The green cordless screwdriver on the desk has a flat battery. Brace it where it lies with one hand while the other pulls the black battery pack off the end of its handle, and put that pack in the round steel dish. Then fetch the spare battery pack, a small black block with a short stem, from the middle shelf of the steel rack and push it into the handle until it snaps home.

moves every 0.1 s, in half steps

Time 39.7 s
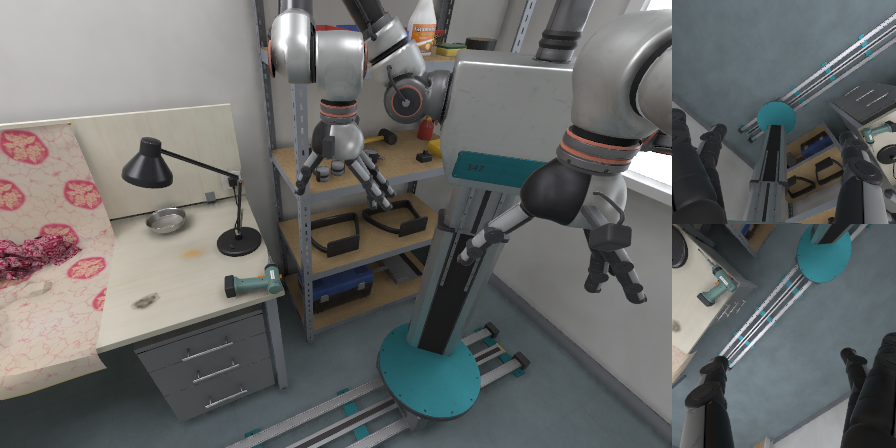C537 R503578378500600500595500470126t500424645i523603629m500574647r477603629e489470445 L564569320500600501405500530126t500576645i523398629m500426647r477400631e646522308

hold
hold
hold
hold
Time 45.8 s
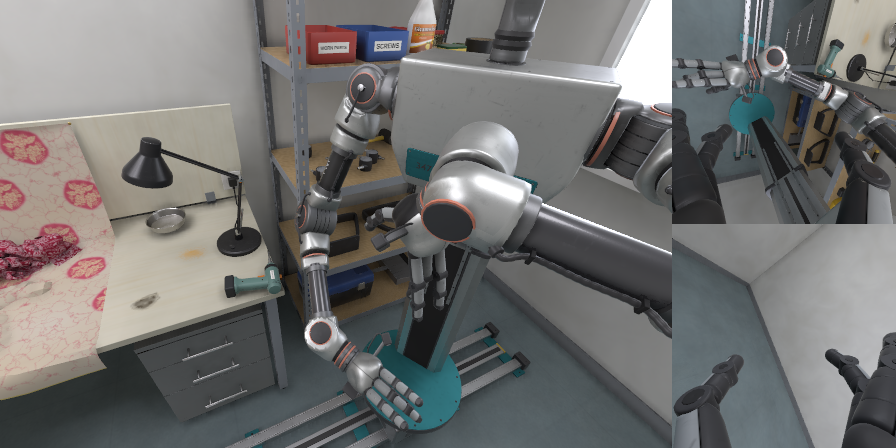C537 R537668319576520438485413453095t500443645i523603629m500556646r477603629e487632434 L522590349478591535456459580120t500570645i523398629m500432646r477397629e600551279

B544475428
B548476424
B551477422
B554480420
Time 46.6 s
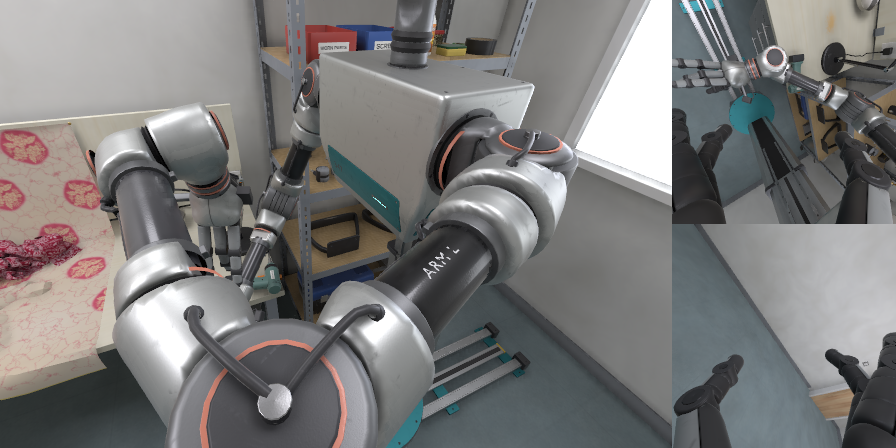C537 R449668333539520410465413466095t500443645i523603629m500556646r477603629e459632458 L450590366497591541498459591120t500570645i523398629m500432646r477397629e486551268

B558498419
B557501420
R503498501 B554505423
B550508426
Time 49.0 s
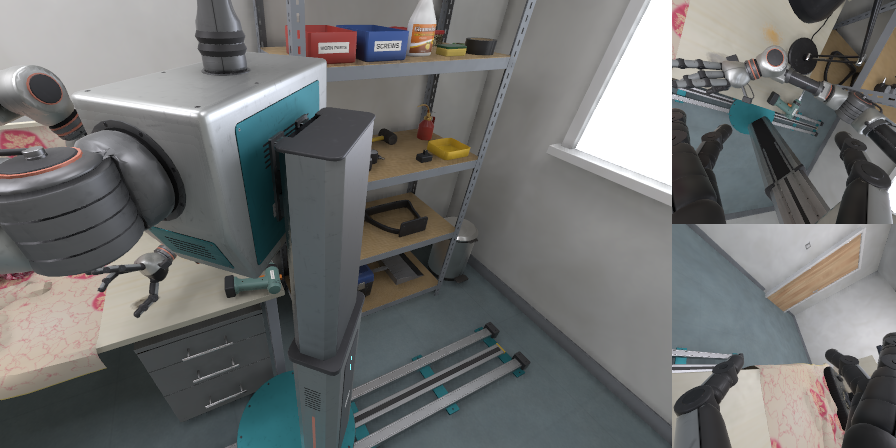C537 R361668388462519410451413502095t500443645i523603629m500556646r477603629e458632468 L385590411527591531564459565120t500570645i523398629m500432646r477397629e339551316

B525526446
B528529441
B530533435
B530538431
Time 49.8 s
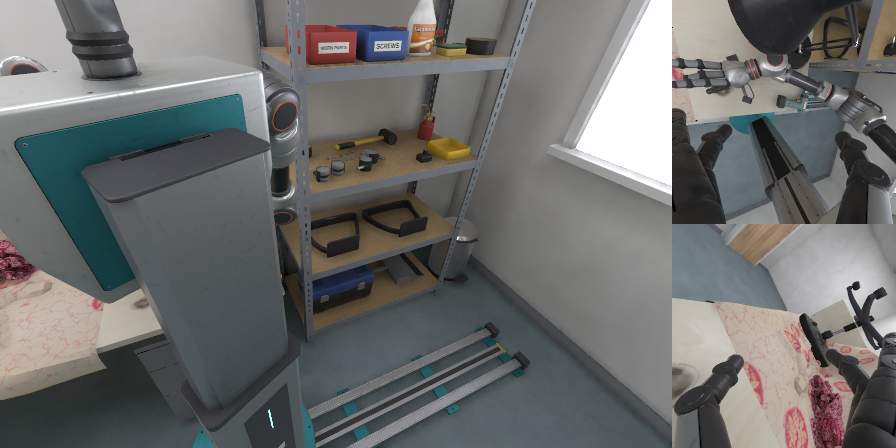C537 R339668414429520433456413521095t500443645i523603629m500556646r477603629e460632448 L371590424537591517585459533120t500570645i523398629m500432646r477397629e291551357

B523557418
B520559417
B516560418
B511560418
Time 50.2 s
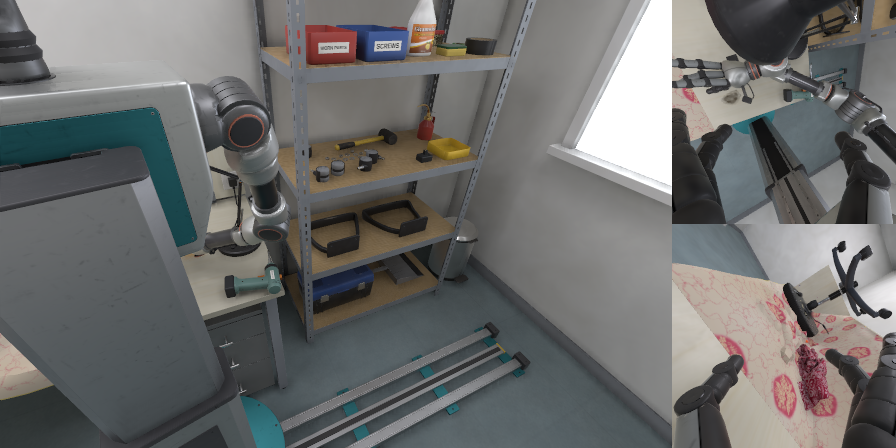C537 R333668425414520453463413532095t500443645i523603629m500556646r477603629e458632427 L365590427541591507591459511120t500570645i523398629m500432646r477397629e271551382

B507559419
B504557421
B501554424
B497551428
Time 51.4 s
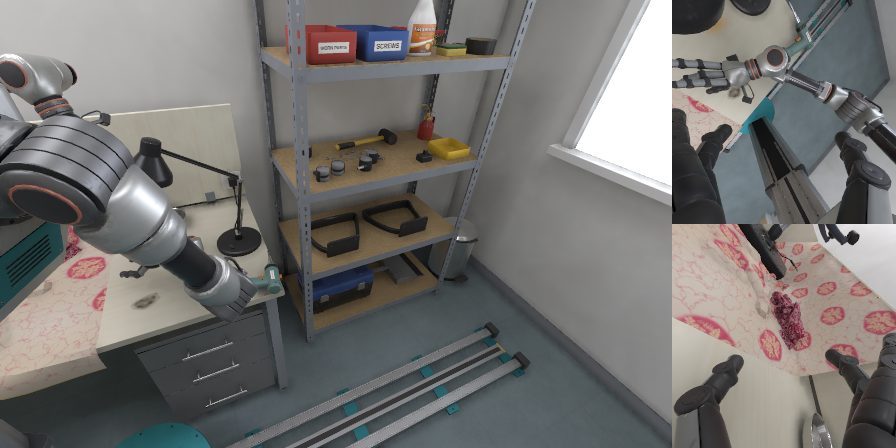C537 R339668428402520508486413547095t500443645i523603629m500556646r477603629e445632361 L367590412538591484581459459120t500570645i523398629m500432646r477397629e264551426

B495512477
B496508484
B498504492
hold
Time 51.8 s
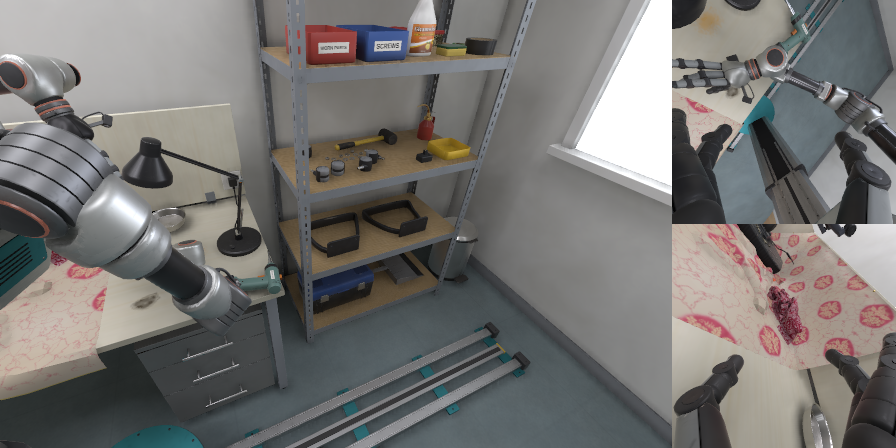C537 R341668428403520513489413548095t500443645i523603629m500556646r477603629e443632355 L368590410537591482579459455120t500570645i523398629m500432646r477397629e266551430

hold
R523502504494500497500 L512516500503504496500
R543502508489500492500 L522534499505508493500
R566502512484498488500 L533552498510512490500
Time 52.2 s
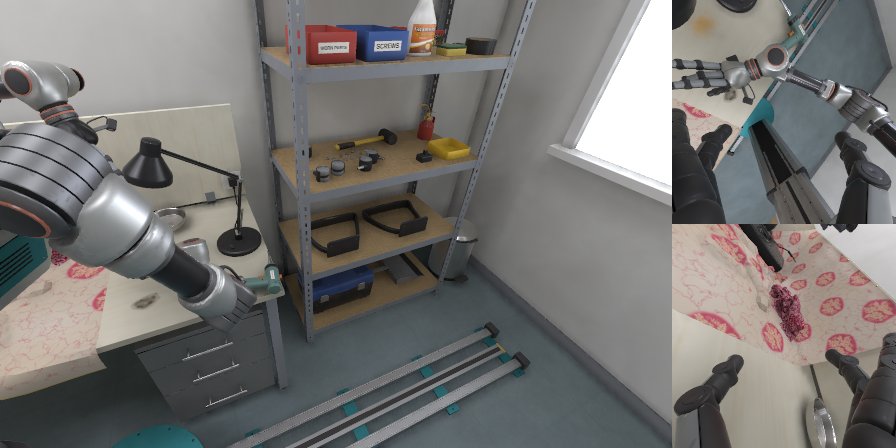C537 R345668428403523512487415551095t500443645i523603629m500556646r477603629e447630356 L371594410539590482577458452120t500570645i523398629m500432646r477397629e267554430

R583502514479498486500 L541562500514516488500
R595500514476500486500 L544570501515516485500
R598496517475500484500 L543574504516516484500
R597492515476500481500 L540576506517516486500
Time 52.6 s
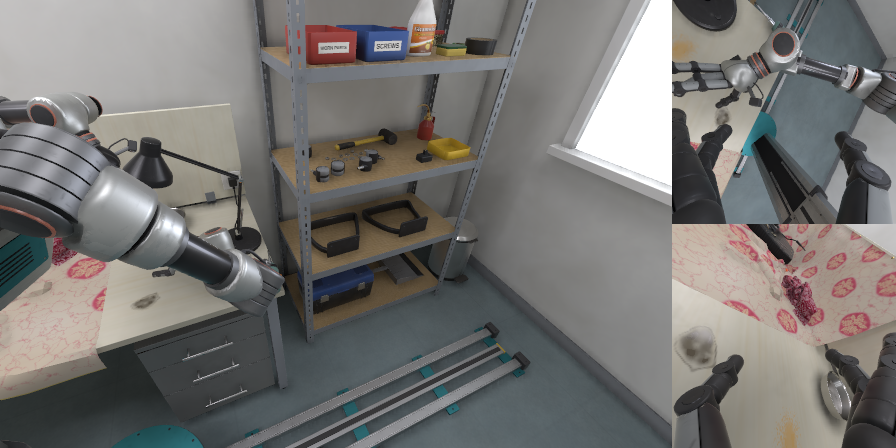C537 R365669431407535507478428565095t500443645i523603629m500556646r477603629e462622361 L381609410546588487565456438120t500570645i523398629m500432646r477397629e272564429

R595486516476502481500 L539576508519516485500
R595484514476502481500 L536576512520516487500
R596482513478502480500 L534576513520516487500
R595478512478504480500 L534576513522514486500
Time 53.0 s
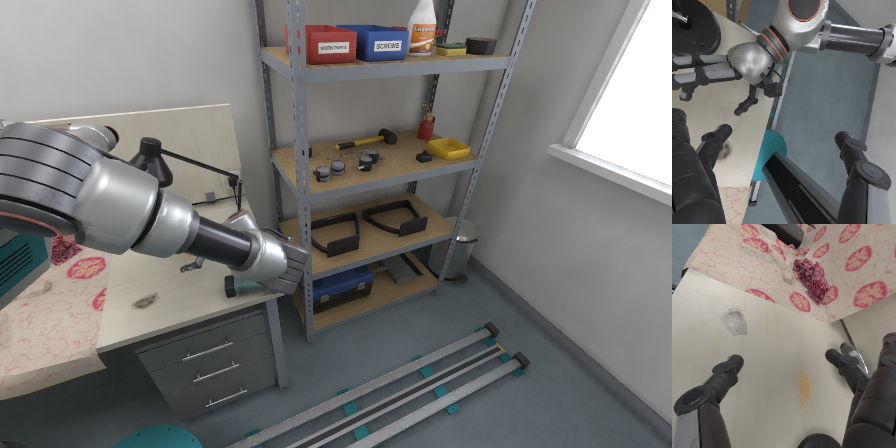C537 R387666434413549502470444577095t500443645i523603629m500556646r477603629e476609364 L389626413553584492552460425120t500570645i523398629m500432646r477397629e276575427

R593478508477506478500 L532578517523514488500
R592484506477506478500 L535580518524514489500
R592492502477506478500e532458505 L537582518526512488500e527538487
R589502497478506476500 L539584517526512490500
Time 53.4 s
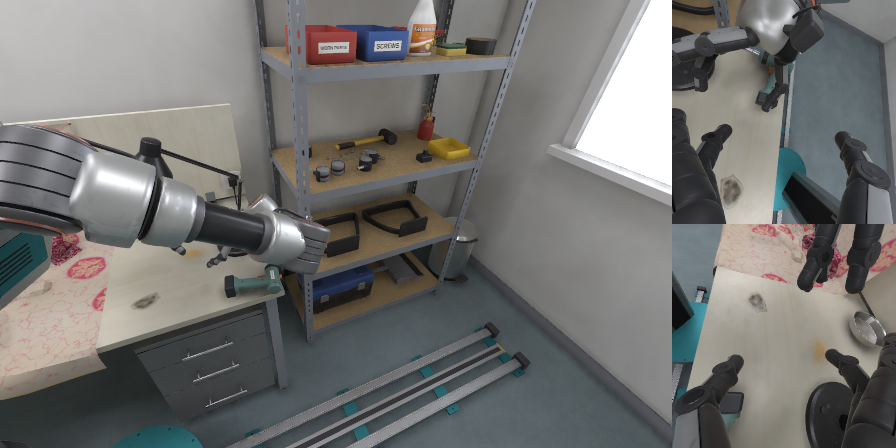C537 R408662435422562496467464587095t500443645i523603629m500556646r477603629e486598366 L397643416560580500540470414120t500570645i523398629m500432646r477397629e280584424

R587512491478508476500 L543582515526512490500
R582522487478508476500 L544582514527510492500
R575530484479508475500 L544580514527508492500
R571536479482510476500 L544576514527508492500
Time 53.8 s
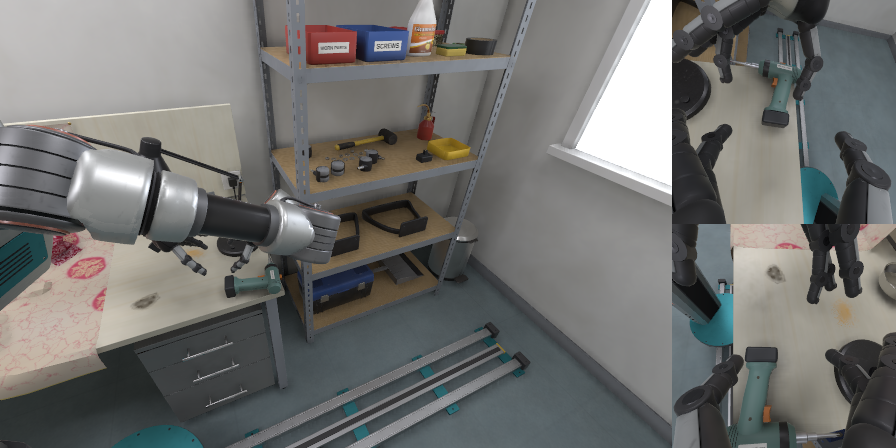C537 R426667432434574490469485594095t500443645i523603629m500556646r477603629e491592365 L407661420566575510531485406120t500570645i523398629m500432646r477397629e290593420

R564538479483510477500 L542572514527506495500
R549534480486506483500 L534556511520504496500
R533526484491504487500 L524540507514504497500
R515514494 L513522502
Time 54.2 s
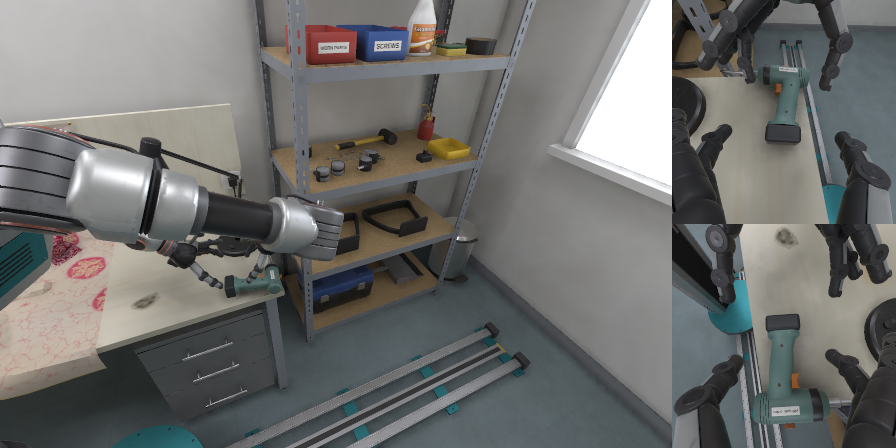C537 R437675427443581485473499596095t500443645i523603629m500556646r477603629e492590365 L415674422569570517526499403120t500570645i523398629m500432646r477397629e298600415

R504504500
R500500500499500498500
hold
hold
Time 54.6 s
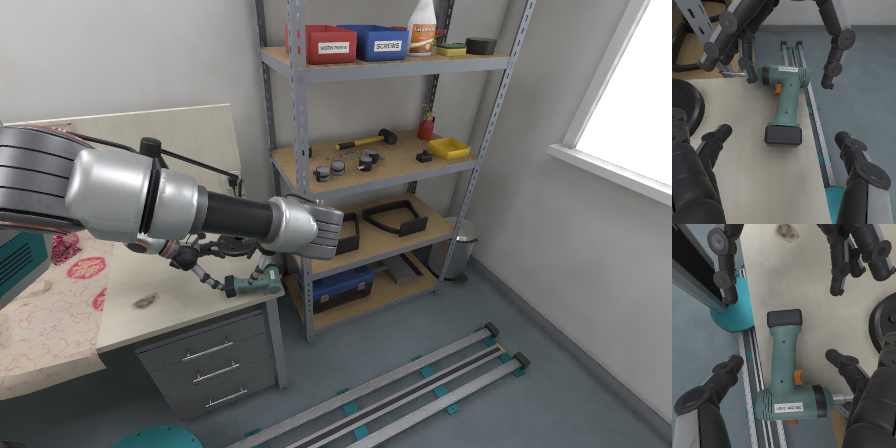C537 R438675427445582485474500597095t500443645i523603629m500556646r477603629e492590365 L415675422569570518526499403120t500570645i523398629m500432646r477397629e298600414

R497516499t500504500m500497500 L503516501t500497500m500503500
R495534498t500510500m500491500 L505534502t500491500m500509500
R495540498t500513500m500487500 L508540502t500488500m500512500
R495540498t500509500m500487500 L508538502502498499500t500490500m500512500
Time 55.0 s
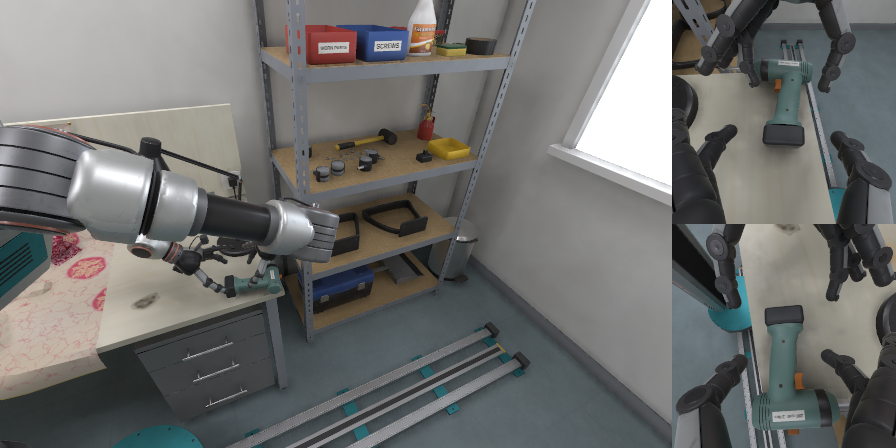C537 R437681427444582484474500596081t500450645i523603629m500548646r477603629e490593366 L416680422569570518526499403105t500563645i523398629m500440647r477397629e301602412

R496542497t500506500m500488500 L505540502t500493500m500512500
R494540497t500504500m500488500 L506540499t500495500m500512500
R495536498502498499500t500505499m500488500 L505536502t500495499m500512500
R495532498t500507499m500488500 L505530502t500493499m500512500
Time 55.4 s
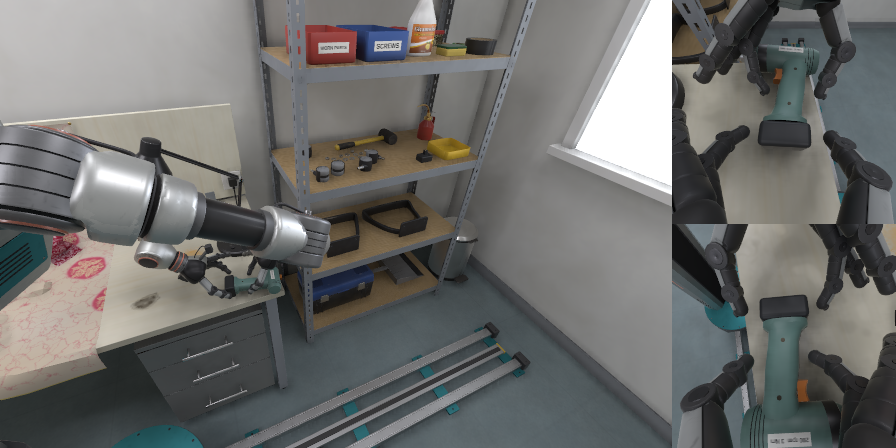C537 R436690426445582484473500596060t500456645i523603629m500534646r477603629e486598367 L418689422569570519527500404083t500555645i523398629m500454646r477397629e306605409

R499520498t500509500m500488500 L503518501t500492499m500512500
Rt500512500m500488500 Lt500491500m500510500
Rt500512500m500495500 Lt500491500m500505500
Rt500512500m500501500 Lt500491500m500499500
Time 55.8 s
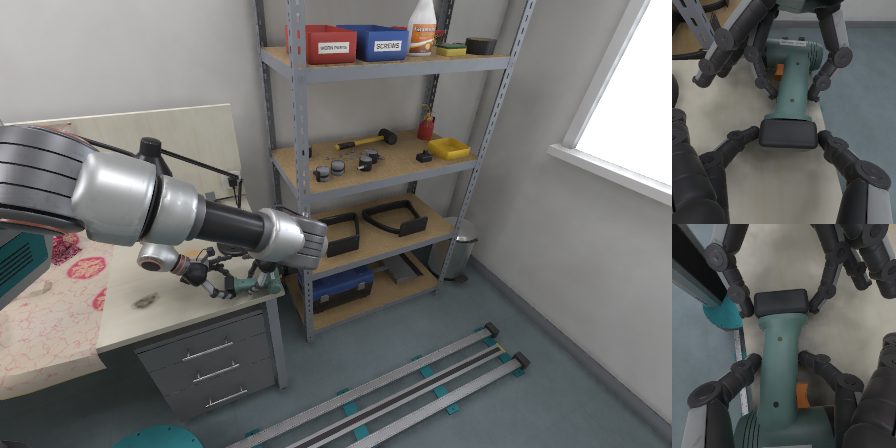C537 R436692426445582484473500596039t500467645i523603629m500523647r477603629e484599368 L418691422569570519527500404063t500547645i523398629m500466647r477397629e308606408

Rt500504499i500499501m500491497r500499501 Lt500491500m500498500
Rt500515496i500495504m500472489r500495504 Lt500489500
Rt500525491i500494505m500456477r500494505 Lt500490499i500502502m500519496r500502502
Rt500529488i500494505m500453472r500494505 Lt500479496i500506505m500537488r500505504
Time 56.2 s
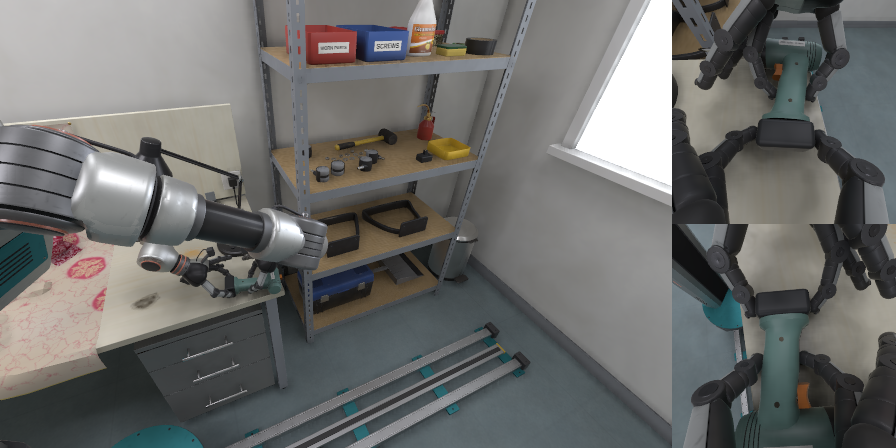C537 R436692426445582485473500596036t500469645i523599632m500523646r477599632e484599368 L418691422569570519527500404058t500540645i523398629m500464646r477398629e308606408

Rt500530488i500494505r500494505 Lt500470491m500549478r500506505
Ri500494505m500454473r500494505 Lt500468491i500506505m500546479r500506505
Ri500493505r500493505 Lt500466490i500506505m500547479r500506505
Ri500493504r500493504 Li500507505r500507505
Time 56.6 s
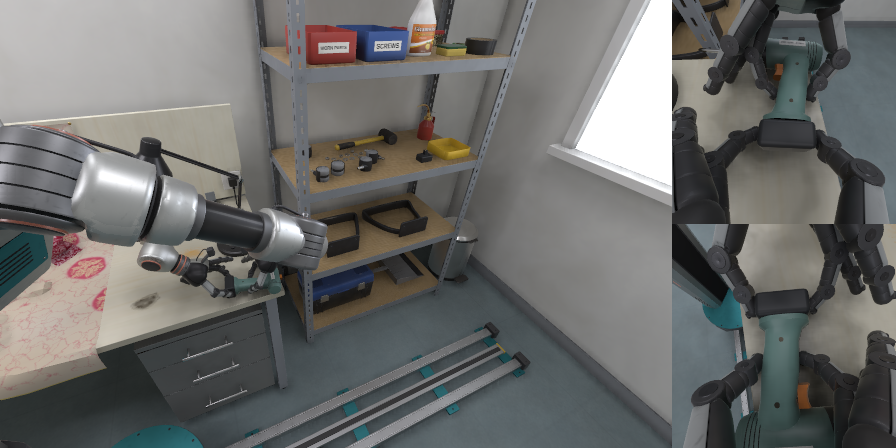C537 R436692426445582485473500596035t500470645i523593637m500523646r477593637e484599368 L418691422569570519527500404055t500540645i523405635m500467646r477404635e308606408

Ri500493504r500493504 L497500499t500468491i500507505r500507504
Ri500493504r500493504 L489500497i500507504m500546480r500507504
Ri500493504r500493504 L479500495i500507504r500507504
R503498501500500500500 L474500494i500506503r500507504
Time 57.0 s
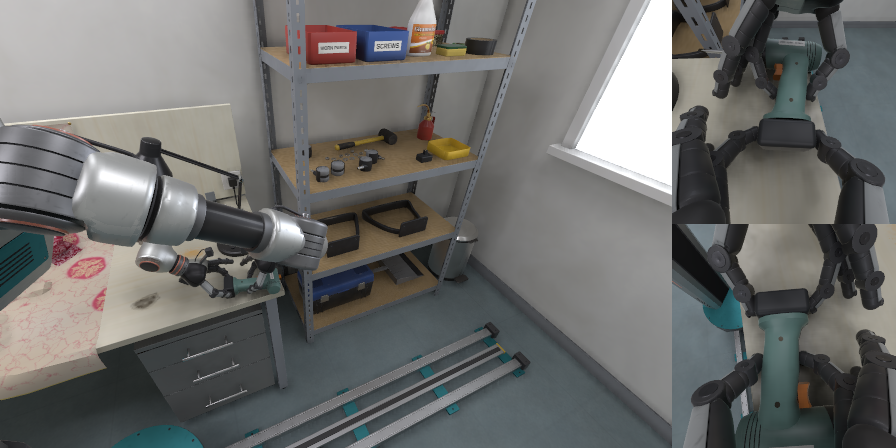C537 R435692426444582484473500596035t500470645i523584642m500522646r477584642e484599368 L417691422569569519527500404055t500540645i523413641m500467646r477413640e306606408

Ri500495502r500495502 L468500492i500506503r500506503
L466500491t500469491i500505503r500506503
Ri500497501r500497501 L467500493i500505502m500545480r500505503
L473500492
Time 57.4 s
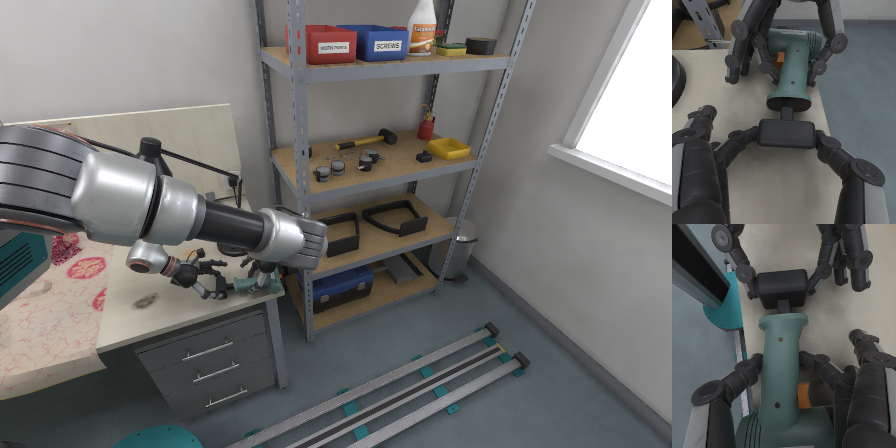C537 R436692426445582484473500596035t500470645i523579645m500522646r477579645e484599368 L411691421569570520527500404055t500540645i523420644m500467646r477420644e299608408

L480500493t500470492m500545481
L488500495i500501500m500544481
Lt500471492r500501500
L500500500
hold
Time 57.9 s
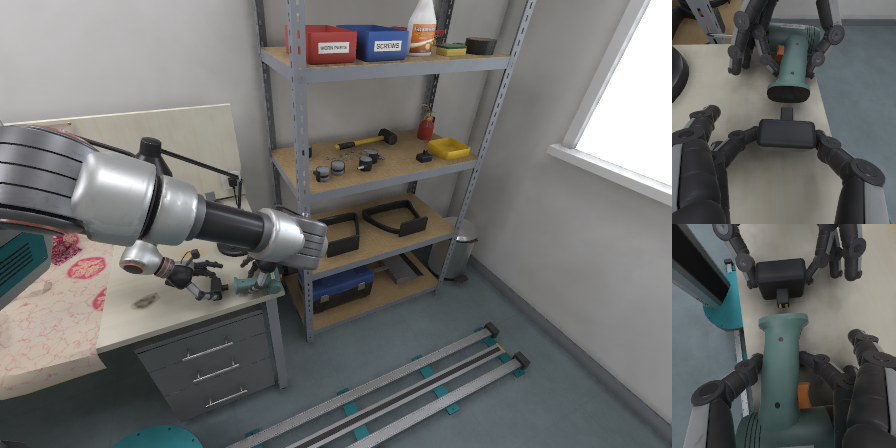C537 R436692426445582484473500596035t500470645i523578645m500523646r477578645e484599368 L408691420569570519527500404055t500540645i523422645m500467646r477423645e295609407

Rt500523492m500463482
Rt500508498m500486496
Rt500499500m500500501
Rt500499500m500501500
Rt500499500m500501500 Lt500469491m500545480
Rt500498500m500501499
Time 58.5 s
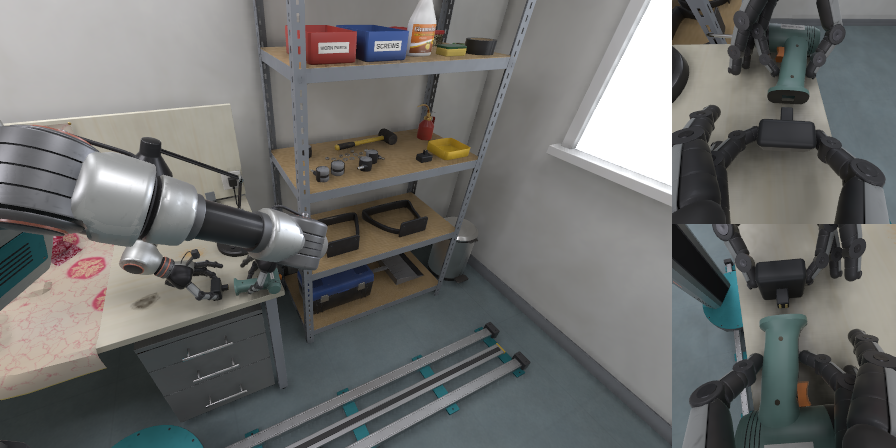C537 R436692426445582484473500596040t500467645i523578645m500525647r477578645e484599368 L408691420569570519527500404055t500540645i523422645m500467646r477423645e295609407

Rt500495500i500504498m500506499r500504498
Rt500488500i500513493m500515499r500513493
Rt500484500i500514492m500518500r500514492
Rt500482500i500514492m500519500r500514492
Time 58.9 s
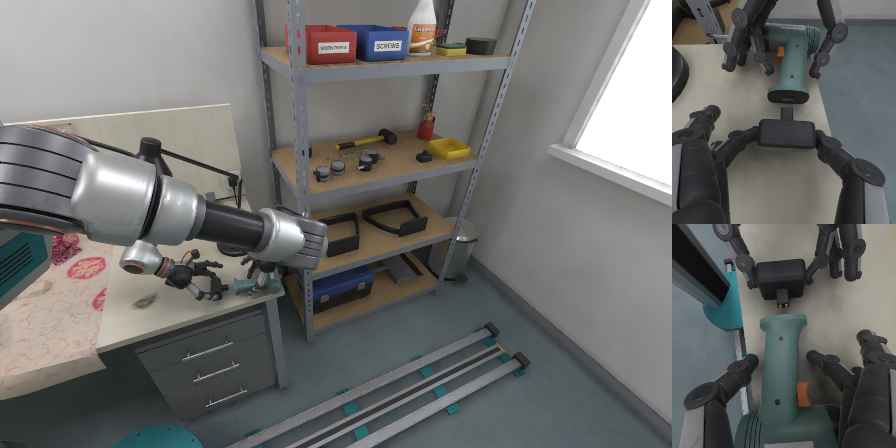C537 R436692426445582484473500596061t500459645i523588640m500537647r477588640e484599368 L408691420569570519527500404055t500540645i523422645m500467646r477423645e295609407

Rt500488500i500511492m500513500r500511492
Rt500494500i500510492r500510492
Rt500499500i500505495r500505495
Ri500504497r500504497
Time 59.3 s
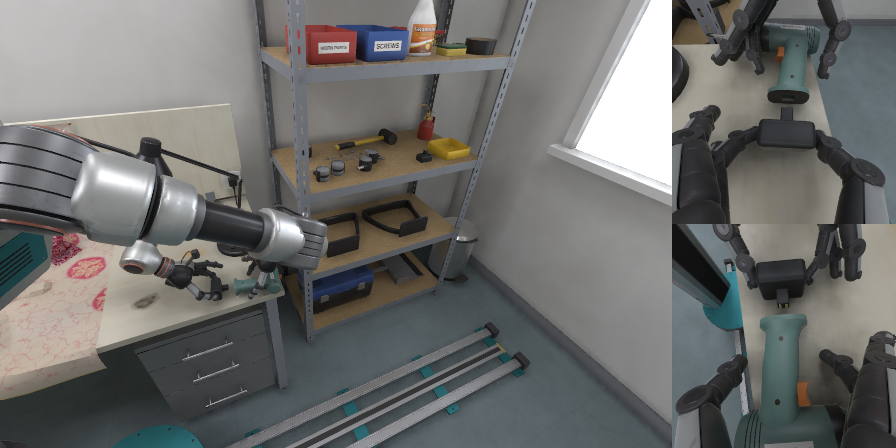C537 R436692426445582484473500596084t500448645i523597634m500549647r477597634e484599368 L408691420569570519527500404055t500540645i523422645m500467646r477423645e295609407

hold
Ri500504496r500504496 L500498500
R500496500i500503497r500503497 L500496500
R500480500 L492478498e487490509
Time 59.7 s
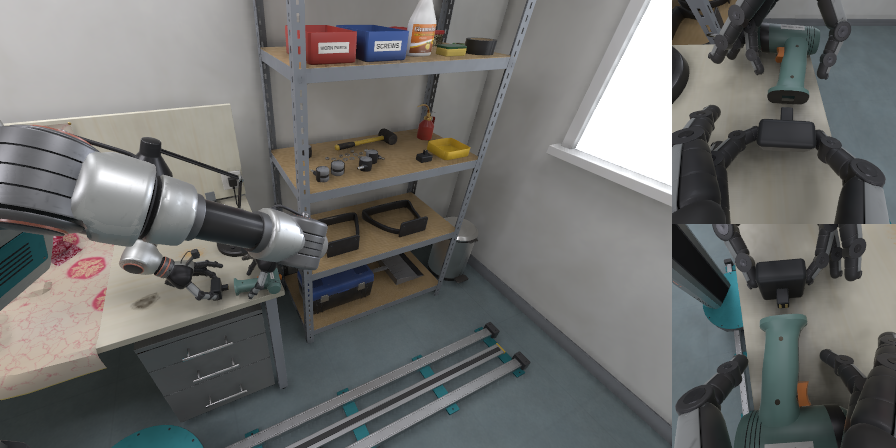C537 R436692426445582484473500596083t500449645i523601631m500549647r477601631e485599367 L408691420569570519527500404055t500540645i523422645m500467646r477423645e295609407

R501464502 L484460495e469486515
R503454501i500501499r500501499 L476448497498498501500
R504452500 L465444503498496501500
R505458502 L447458529497490504500
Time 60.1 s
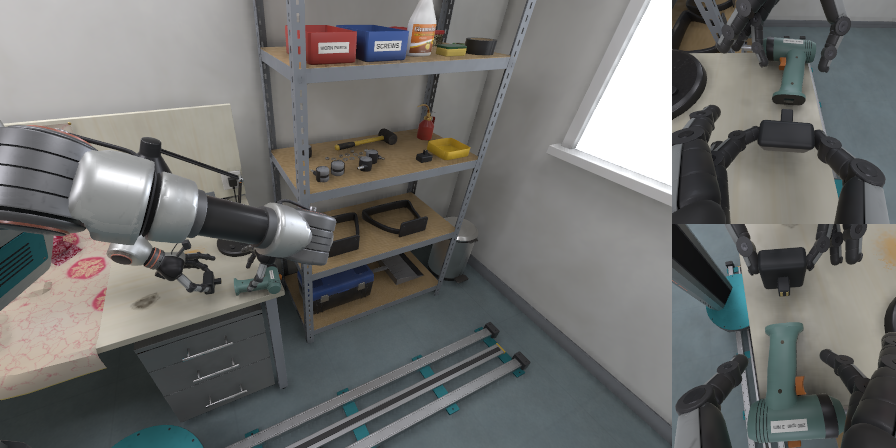C537 R437683426445582485473500596083t500449645i523602629m500549647r477602629e489594366 L403680420568570520529500404055t500540645i523422645m500467646r477423645e286606410

R504468503501500502500 L434480554494482506500
R505476502502498504500 L427496567493478504500
R506482503502498504500 L427504572493478504500
R506484503504498503500 L430506572496476505500
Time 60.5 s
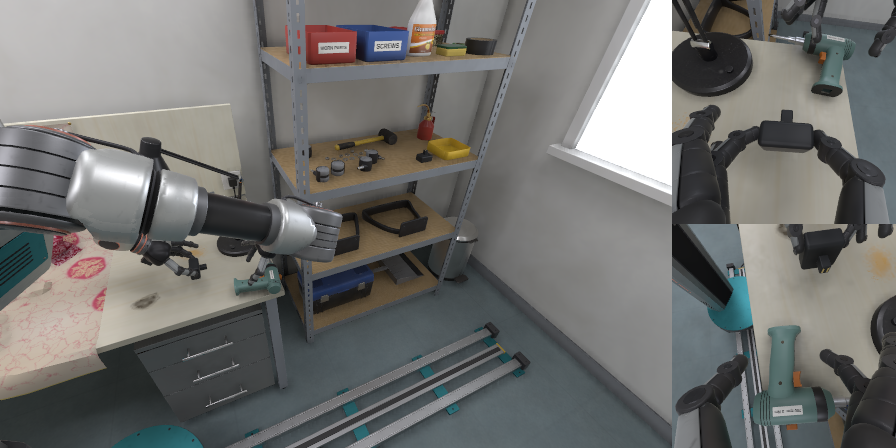C537 R438677427444581485472498596083t500449645i523602629m500549647r477602629e492591365 L387678433562574527543497410055t500540645i523422645m500467646r477423645e275602412

R505482502504498503500 L430508572496476505500
R505482502505498504500 L429508571496476505500
R506482503505498504500 L430504572497476504500
R507480505505498504500 L431502574499474503500
